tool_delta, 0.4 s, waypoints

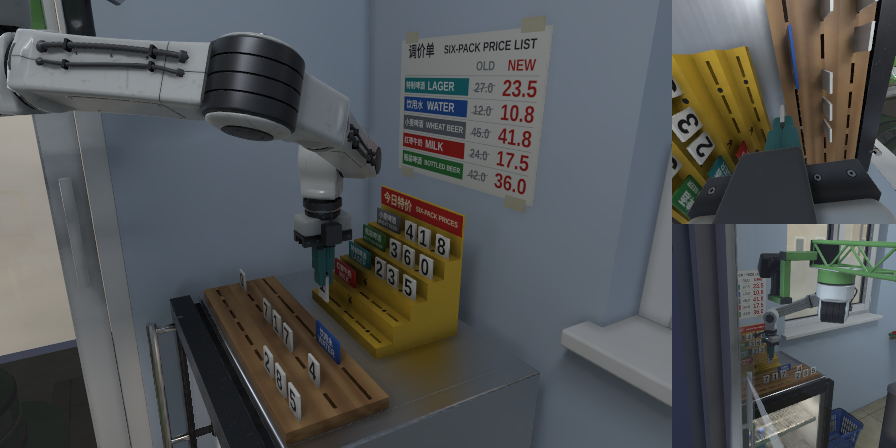R -28 365 826, -1 100 0, -89 -1 -45, 4. Base. Camera 492, 0 30 95, 100 1 0

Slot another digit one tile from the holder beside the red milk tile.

R483415511501500500496 B500500500
